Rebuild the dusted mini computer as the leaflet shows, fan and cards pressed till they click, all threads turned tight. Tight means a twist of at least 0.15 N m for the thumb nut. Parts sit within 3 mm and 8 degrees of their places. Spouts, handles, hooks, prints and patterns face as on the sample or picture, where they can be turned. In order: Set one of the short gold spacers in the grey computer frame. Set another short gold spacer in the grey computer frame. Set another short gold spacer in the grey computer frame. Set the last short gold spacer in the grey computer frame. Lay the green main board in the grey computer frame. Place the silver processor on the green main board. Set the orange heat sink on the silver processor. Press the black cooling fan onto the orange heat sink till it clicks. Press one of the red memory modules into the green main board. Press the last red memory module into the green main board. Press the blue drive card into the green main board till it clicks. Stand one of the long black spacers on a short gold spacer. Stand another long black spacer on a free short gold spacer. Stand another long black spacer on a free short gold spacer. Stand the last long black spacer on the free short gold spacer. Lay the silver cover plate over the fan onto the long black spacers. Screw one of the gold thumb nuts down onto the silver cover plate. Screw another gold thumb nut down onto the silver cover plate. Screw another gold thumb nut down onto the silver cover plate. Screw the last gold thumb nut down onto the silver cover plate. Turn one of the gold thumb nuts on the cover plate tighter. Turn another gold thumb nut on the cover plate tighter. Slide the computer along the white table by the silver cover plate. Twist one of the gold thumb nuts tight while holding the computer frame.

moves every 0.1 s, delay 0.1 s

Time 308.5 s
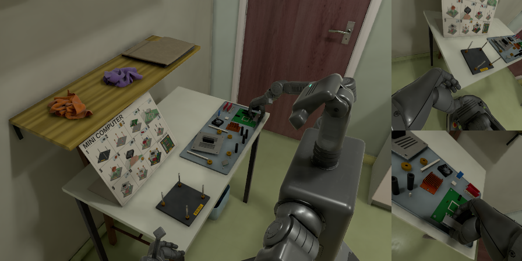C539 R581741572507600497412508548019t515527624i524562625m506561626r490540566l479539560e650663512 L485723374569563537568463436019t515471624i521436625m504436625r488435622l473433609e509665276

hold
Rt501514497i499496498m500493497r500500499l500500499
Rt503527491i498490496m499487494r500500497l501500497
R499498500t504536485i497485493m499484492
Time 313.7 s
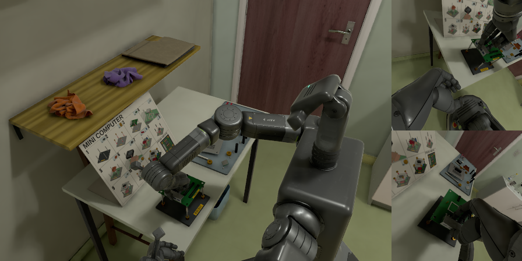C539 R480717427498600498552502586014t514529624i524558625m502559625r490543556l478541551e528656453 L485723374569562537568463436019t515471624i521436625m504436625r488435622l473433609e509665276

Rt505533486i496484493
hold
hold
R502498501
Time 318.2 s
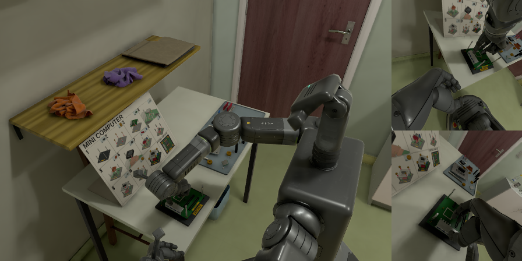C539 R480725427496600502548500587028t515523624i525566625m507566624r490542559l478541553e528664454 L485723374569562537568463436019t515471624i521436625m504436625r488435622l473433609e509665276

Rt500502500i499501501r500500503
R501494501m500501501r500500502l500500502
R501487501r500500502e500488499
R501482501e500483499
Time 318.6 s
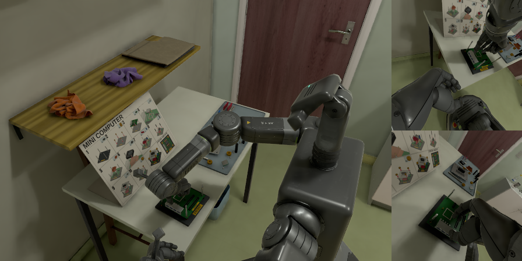C539 R480723428496600502549500587028t515525624i524568626m507568625r490541564l478540557e528662454 L485723374569562537568463436019t515471624i521436625m504436625r488435622l473433609e509665276

R501482500r500500502l500500502e500483497
R502487500e500488497
Rl501500501
hold
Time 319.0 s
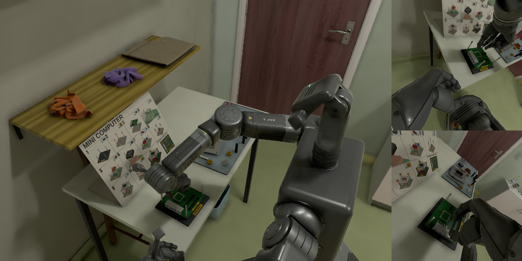C539 R480717427496600502548500587028t515525624i524568626m507568625r490541566l478540559e528657454 L485723374569562537568463436019t515471624i521436625m504436625r488435622l473433609e509665276

R501499501
hold
Rt500499500i500502500
Rt500491502i499511502m499492494
Rt500478502i497525502m498481478
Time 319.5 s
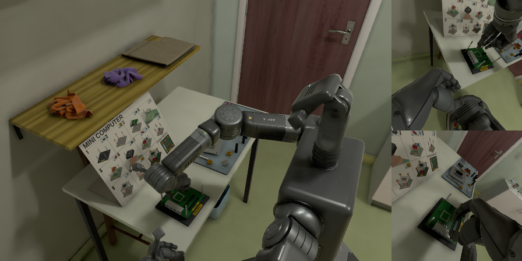C539 R480717428496600502548500587031t515523625i524572626m506566624r490541566l479540559e528656454 L485723374569562537568463436019t515471624i521436625m504436625r488435622l473433609e509665276

Rt500469499i495529499m499477460
Rt500472497i495525496m501486460
Ri494514496m501495477
Rm501498491
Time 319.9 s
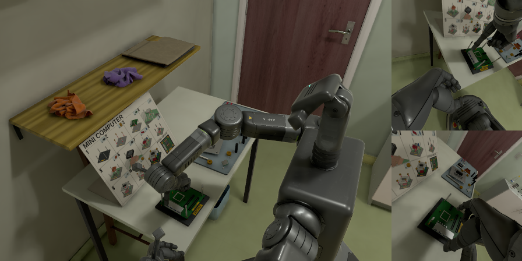C539 R480717428496600502549500587067t515492624i518603625m506544581r490541566l479540559e528656454 L485723374569562537568463436019t515471624i521436625m504436625r488435622l473433609e509665276

Rm500500495
hold
R503496502t500509501i500495501
R506490506499499499500t500515502i500489502e501490506
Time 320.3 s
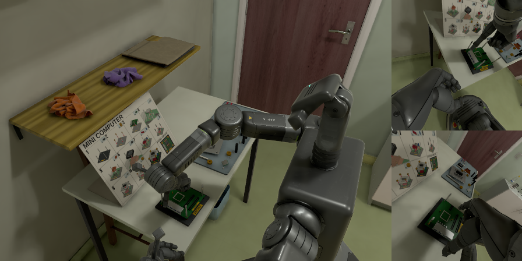C539 R481717428496600502548500587071t515488623i515606624m506544575r490541566l479540559e528656454 L485723374569562537568463436019t515471624i521436625m504436625r488435622l473433609e509665276

R512487515499496497500t500515499i500489501e504486517
R520491525500492495500t500511494i500488496e508487529
R528498535500489494500t500510487i500488490
R533505540499487492500t501510484i501487483
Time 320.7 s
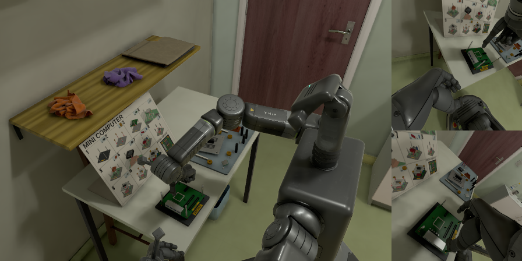C539 R489714438502600501539498592041t515509618i515586621m506544574r490541566l479540559e531651467 L485723374569562537568463436019t515471624i521436625m504436625r488435622l473433609e509665276

R534508543499486491500t501510488i501489487e519485541
R534510543500486491500t500506494i501490493e520473532
R535511542500487491500t500503498i500497498e522479532
R536512542499487491500t500505499i500496499e524492535
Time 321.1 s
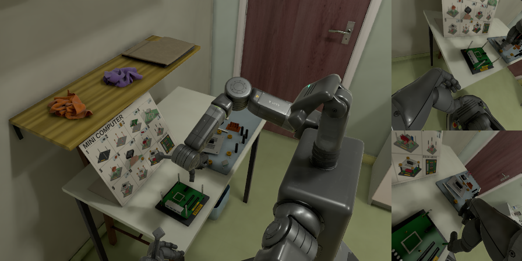C539 R504719456515599502519495598026t516518607i516573608m506544574r490541566l479540559e540643484 L485723374569562537568463436019t515471624i521436625m504436625r488435622l473433609e509665276

R535512543499486492500i500496499m500500499r500500499e527501538
R534512542499486492500t500501500i500498500m501500500r500499500e528506536
R534514541500487491500t500501500i500498500e528505532
R533515540500487492500t501506498i501493497m500500498r500500498l500500498e528501527
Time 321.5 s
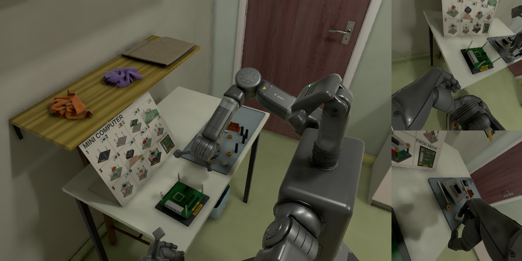C539 R517724472525597504500496600021t516521606i517571607m506544574r490540566l479540559e550644496 L485723374569562537568463436019t515471624i521436625m504436625r488435622l473433609e509665276

R531517538500488493500t501500500i500501500m499500500r500501500l500499500
R529520535500489493500t500499501m500500501r500500501
R523522527500491495500t500498501r500500501
R515523516500495497500l500500501
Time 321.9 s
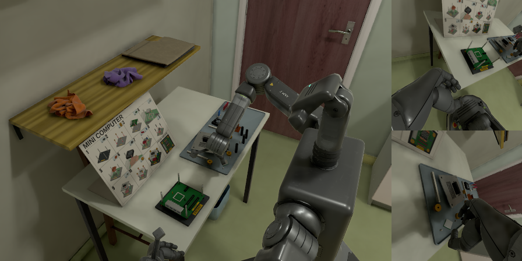C539 R531733489534593509481497598020t517522607i517571607m506544574r490540566l479539559e564647509 L485723374569562537568463436019t515471624i521436625m504436625r488435622l473433609e509665276

R507520508500498498500
R502513503
R500507501
hold
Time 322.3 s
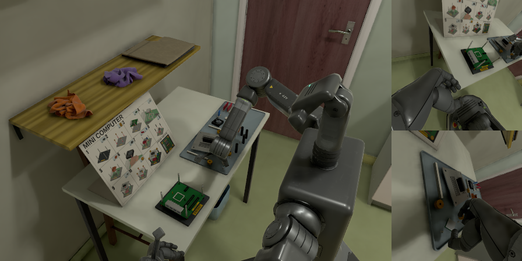C539 R532739491536593510479498598020t517523606i517572607m507544575r490540566l479539560e564651510 L485723374569562537568463436019t515471624i521436625m504436625r488435622l473433609e509665276

hold
hold
R504504501499501501500
R506509501499503501500
R506511502499502500500
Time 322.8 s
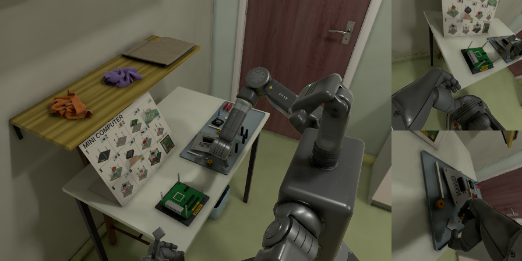C539 R533741491536593509480498598020t517523606i517572607m507544575r490540566l479539560e564652510 L485723374569562537568463436019t515471624i521436625m504436625r488435622l473433609e509665276

R505510502e498504499
R503506501
hold
R501499500
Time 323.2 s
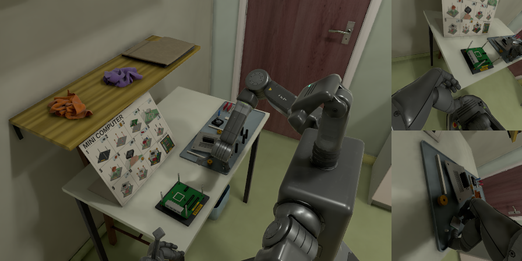C539 R535745491536593508481499598020t517523606i517572607m507544575r490540566l479539560e564653510 L485723374569562537568463436019t515471624i521436625m504436625r488435622l473433609e509665276

Rt501505500i501495500
hold
Ri500495500
Rt500502500i500495500
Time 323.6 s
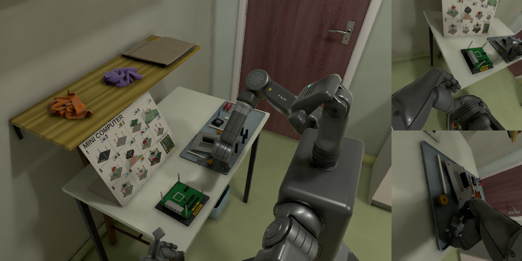C539 R535744491536593508481499598013t518527606i518567607m507544575r490540566l479539560e564653510 L485723374569562537568463436019t515471624i521436625m504436625r488435622l473433609e509665276

Ri500495500
Rt500502500i501495500
Rt499499499i500499499m500500499
Rt500502498i501497498m500500497r500500498l500501498
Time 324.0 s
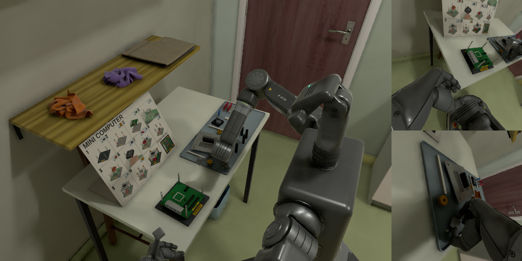C539 R535744491536593508481499598012t517527607i518564608m507544575r490540566l479539560e564653510 L485723374569562537568463436019t515471624i521436625m504436625r488435622l473433609e509665276

Rt500505497i501495497r500500497l501500497
Rm500500497r500500497l501500497
R501498501t501506498i501493498m500500497r500500497l501501497
R501495501m500500497r500500497l501500498
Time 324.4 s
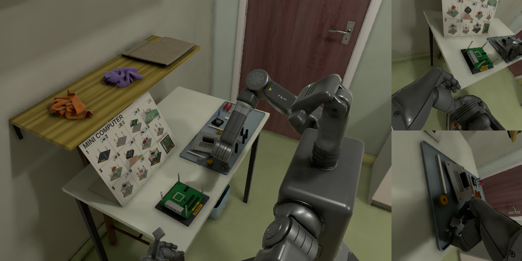C539 R535744491536593508481499598011t518528606i518565608m507544570r490540563l479539556e564653510 L485723374569562537568463436019t515471624i521436625m504436625r488435622l473433609e509665276

R501492501m500500497r500500497l500500498
R501491500i501493497m500500497r500500497l500500498
R501490500
R501491500t500506497m500500497r500501497l500501498
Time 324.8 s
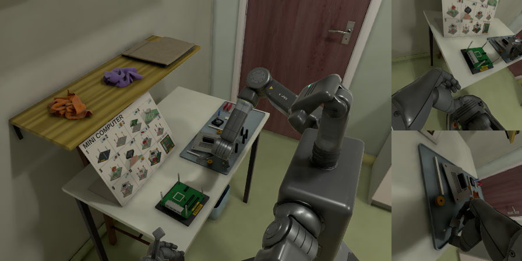C539 R535741491536593508481499598011t518528607i518564608m507544567r490540560l479540554e565652510 L485723374569562537568463436019t515471624i521436625m504436625r488435622l473433609e509665276

R500491501
R500492501m500500497l500501498
R501493501m500501498r499501499
hold
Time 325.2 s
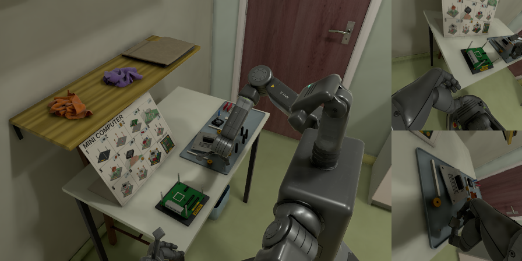C539 R535738491536593508481499598011t518528607i518564608m507544563r490541557l479541551e566649511 L485723374569562537568463436019t515471624i521436625m504436625r488435622l473433609e509665276

hold
R501500500r500501499l500501500
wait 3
R500500500
hold
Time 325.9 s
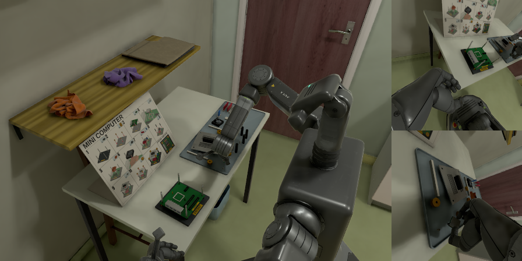C539 R535738491536593508481499598012t518528607i518564608m507545563r490542556l478542551e566649511 L485723374569562537568463436019t515471624i521436625m504436625r488435622l473433609e509665276

hold
hold
R499492498500497501500
R496486495499493502500
R492485491499487502500
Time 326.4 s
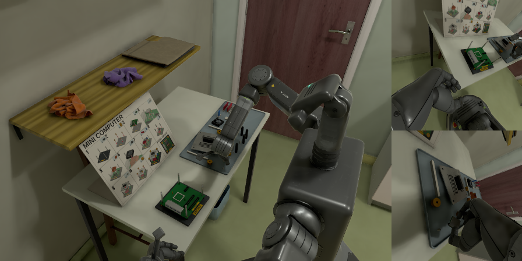C539 R534736490535593509478499598012t518528607i518564608m507545563r490542556l478542551e567647511 L485723374569562537568463436019t515471624i521436625m504436625r488435622l473433609e509665276

R489488487499483503500e497487495
R487490485499481503500
R487493485498480503500
R488496486498481503500
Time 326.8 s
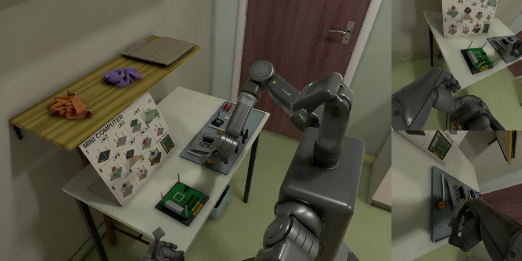C539 R529731485529595515458499591012t518528607i518564608m507545563r490542556l478542551e565643509 L485723374569563537568463436019t515471624i521436625m504436625r488435622l473433609e509664276

R487495487498481504500
R487496486498481504500
R488497486499481503500
R488497486499481503500e502505502
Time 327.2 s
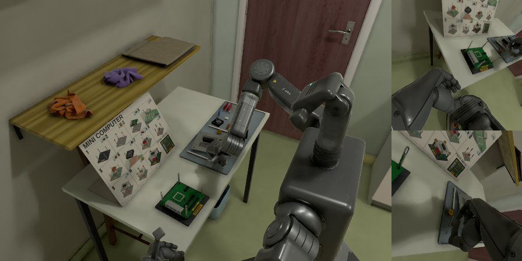C539 R523730479520596519434499575012t518528607i518564608m507545563r490542556l478542551e565642509 L485723374569562537568463436019t515471624i521436625m504436625r488435622l473433609e509664276

R488498486498481504500e507508507
R488498487498481504500
R487497487498481503500
R488499487498481503500
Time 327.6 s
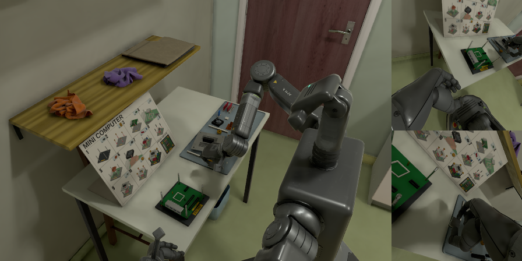C539 R516729473508597522413496550012t518528607i518564608m507545563r490542556l478542551e567644510 L485723374569563537568463436019t515471624i521436625m504436625r488435622l473433609e509665276

R488499487498481504500
R488499487498481504500
R488498487498481503500
R487498487497481502500e510508508
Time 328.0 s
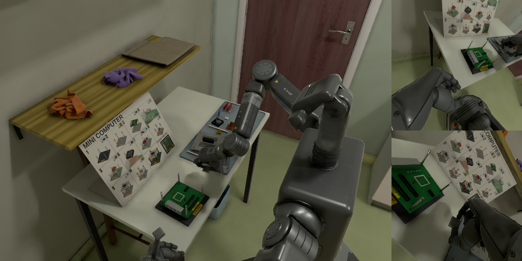C539 R510729466497598520403493524012t518528607i518564608m507545563r490542556l478542551e569644512 L485723374569562537568463436019t515471624i521436625m504436625r488435622l473433609e509665276

R487498487497481501500
R487499488496481500500
R486497488496481500500
R487498487496481500500
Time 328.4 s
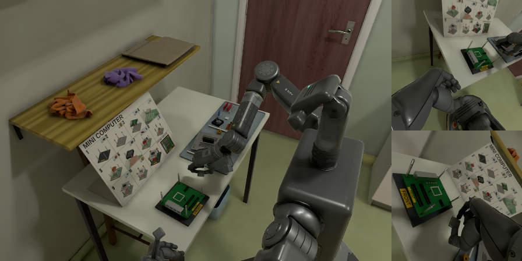C539 R504728461492599515400492499012t518528607i518564608m507545563r490542556l478542551e571646513 L485723374569562537568463436019t515471624i521436625m504436625r488435622l473433609e509665276

R487498487496480500500e497491496
R487498488496481500500e494489494
R487498488496481501500e491490493
R487501487496481500500
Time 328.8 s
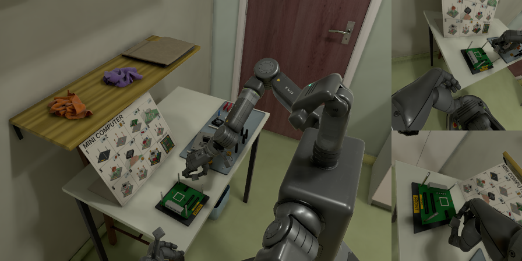C539 R497728454489599506406492467012t518528607i518564608m507545563r490542556l478542551e569641511 L485723374569562537568463436019t515471624i521436625m504436625r488435622l473433609e509665276

R487499487496481500500
R486500486496481500500
R486500487496481500500
R486500487496481501500
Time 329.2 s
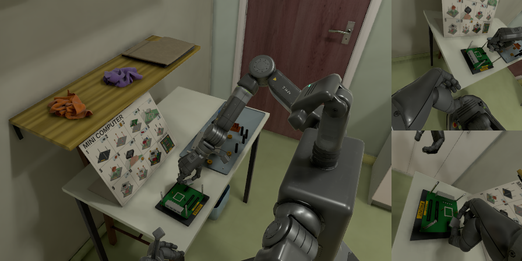C539 R491729448489599498419490443012t518528607i518564608m507545563r490542556l478542551e559631501 L485723374569562537568463436019t515471624i521436625m504436625r488435622l473433609e509665276

R486501488496481501500e474489469
R487505487496481500500e478504479
R489509488497482499500t499505497i501493496r500501500e481515487
R491513490497486499500e485523495
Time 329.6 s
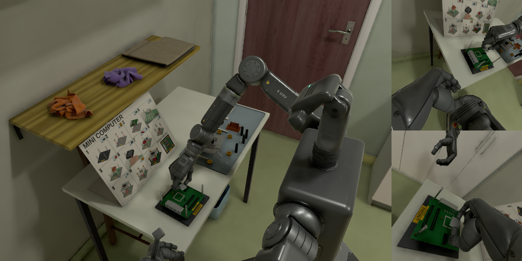C539 R485730442491599490438486423012t518528607i518564608m507545563r490542556l478542551e549631490 L485723374569562537568463436019t515471624i521436625m504436625r488435622l473433609e509665276

R494517494498490500500e489525500
R498514497e493519501
R500509499e497513502
Re500507503
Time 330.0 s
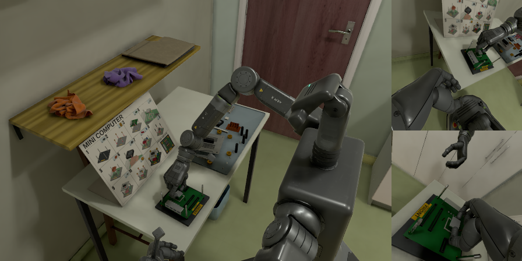C539 R482737440493599487448485416012t518528607i518564608m507545563r490543556l478542551e546639491 L485723374569562537568463436019t515471624i521436625m504436625r488435622l473433609e509665276

hold
R501499500500500500500
hold
hold
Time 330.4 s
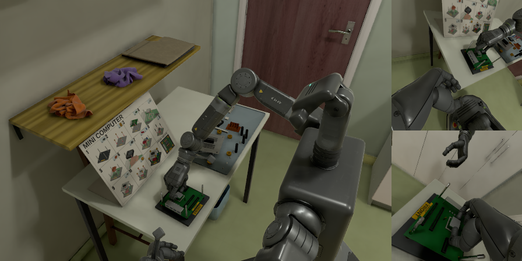C539 R482737440493599487448485416012t518528607i518564608m507545563r490543556l478542551e546640491 L485723374569562537568463436019t515471624i521436625m504436625r488435622l473433609e509664276

R501501501499499496500e496501495
R501502502498498492500e493505493
R501503502498499493500
R501503501
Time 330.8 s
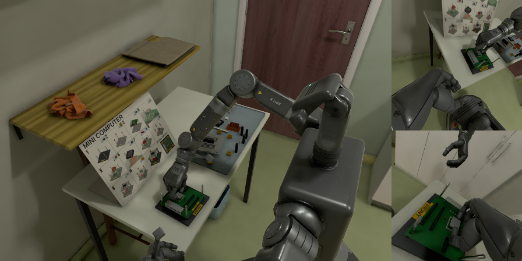C539 R482738440500599485448487415012t518528607i518564608m507545563r490543556l478542551e544641489 L485723374569562537568463436019t515471624i521436625m504436625r488435622l473433609e509665276

R501502500499499499500e499506501
R501502500t499504498i501494497e500508503
R501501501500500500500t500501499i501498499e500503501
Rt500499500i500501500
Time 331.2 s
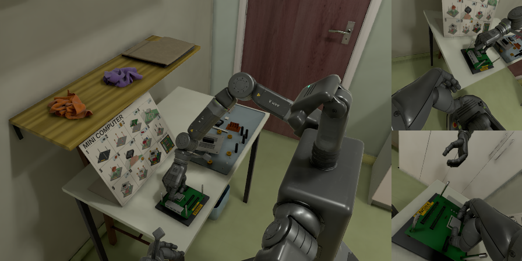C539 R482740440502599484449487415012t517528607i518564608m507545563r490543556l478542551e544643490 L485723374569562537568463436019t515471624i521436625m504436625r488435622l473433609e509665276

Rt500498500
Ri499501500
hold
Ri500501500
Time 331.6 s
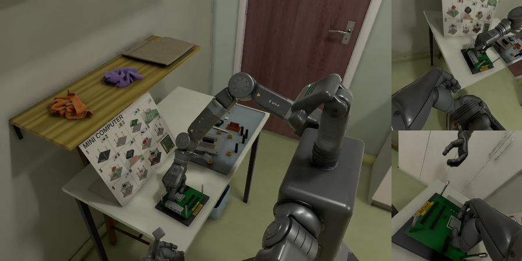C539 R482740440502599484448487415014t517527607i517566608m507545563r490543556l478542551e544643489 L485723374569562537568463436019t515471624i521436625m504436625r488435622l473433609e509665276

R501498500
R501492500e503498503
R501483500e506494506
R501472501t500501500m500499504r500499502l500499501e509487507
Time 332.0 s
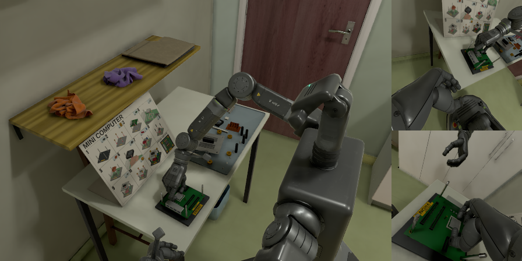C539 R482739440502599484449487415014t517526607i517566608m507545563r490543556l478542551e545643490 L485723374569562537568463436019t515471624i521436625m504436625r488435622l473433609e509665276

R502466501m500498507r500498506l501498505e510483506
R501463500m500498507r500499504l500499503e513480506
R502467500m500500506r500497504l501499505e511484505
R501474500m500501504r500498503l500499504e507488502
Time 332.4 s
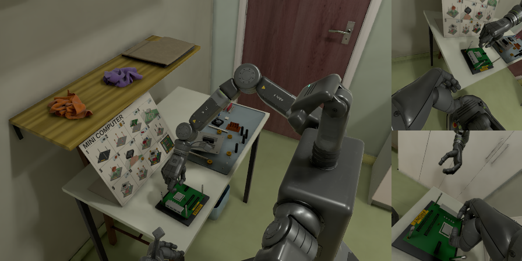C539 R482726440501599484448487415013t517527607i517566608m507543569r490541561l478540555e549636493 L485723374569563537568463436019t515471624i521436625m504436625r488435622l473433609e509664276

R500482500m500501503r500499503e505490500
R501491500r500500502e502496500
Rr500500502l501500501
Rr500500502
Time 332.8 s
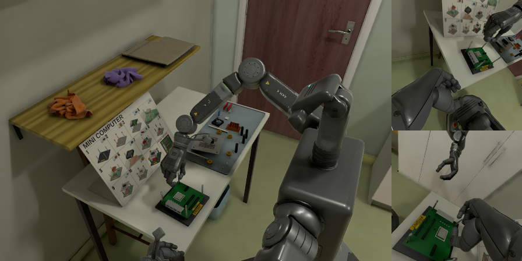C539 R482718440502599484448487415013t517527607i517566608m507544574r490540564l478539559e552632494 L485723374569562537568463436019t515471624i521436625m504436625r488435622l473433609e509665276

Rr500501501
hold
Rt500497504i499504506m499500505
Rt501487513i500516515m498505523
Rt501473517i502529516m498528544
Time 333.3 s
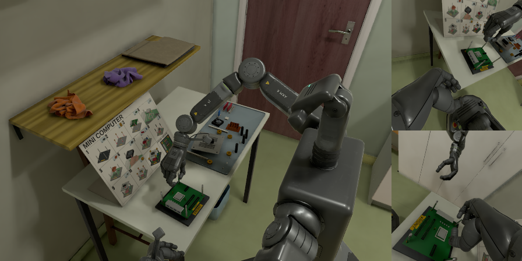C539 R482718440502599484448487415016t517525609i517569612m506543577r490540566l479539559e552632494 L485723374569562537568463436019t515471624i521436625m504436625r488435622l473433609e509665276

Rt499471512i504530509m501551543
Rt499474503i503516502m502552526
Rt497486499i504508499m501533507
Rt498493499i503504499m500518501
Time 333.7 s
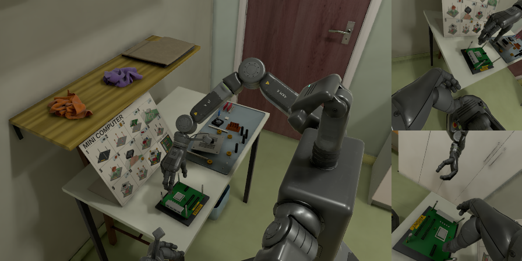C539 R482718440502599484448487415091t517492624i521603625m506594625r490540566l479539559e552632494 L485723374569562537568463436019t515471624i521436625m504436625r488435622l473433609e509665276

Rm500509500
R502498501t500506501i501497501m500497500
R504493504t500512501i501490501m500489499
R507488510t500515501i500489501m500489500e510497509
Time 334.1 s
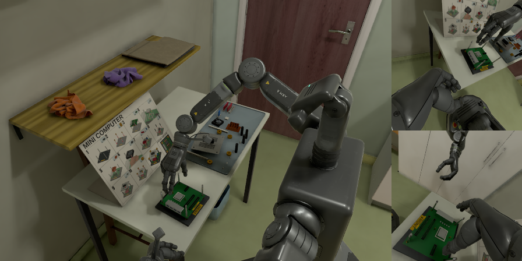C539 R483717440502599484449487415096t515492624i524603625m506602626r490540566l479539559e552632494 L485723374569562537568463436019t515471624i521436625m504436625r488435622l473433609e509665276

R512488520501499500500t500512500i500489500m500489500e518501518
R519491531t500511500i500490500m500488500e525505525
R524494539502499500500t500506500i500490500m500494500e531506528
R526497544502498501500t500504500i500497500m500495500e535509529
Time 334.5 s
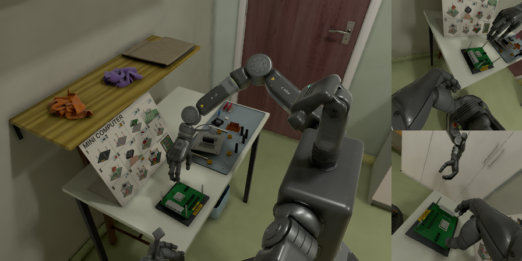C539 R490713453502599486449489414062t515509624i524586626m506586625r490540566l479539559e563633504 L485723374569562537568463436019t515471624i521436625m504436625r488435622l473433609e509665276

R527500545i500497500e536517529
R527502546502498500500t500504500i500500499e537515525
R528504547t499500500e537517522
R527502545502498500500i500499500e535512517
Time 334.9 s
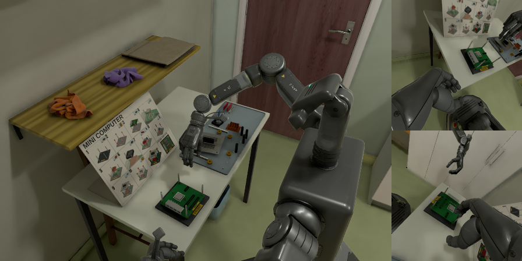C539 R501714472501599488452490413057t515512624i524584625m506584625r490540566l479539559e579639515 L485723374569563537568463436019t515471624i521436625m504436625r488435622l473433609e509665276

R528505546502498500500t500499500e532515515
R526503545502498500500e531514513
R528505546502499500500
R527505546502499500500
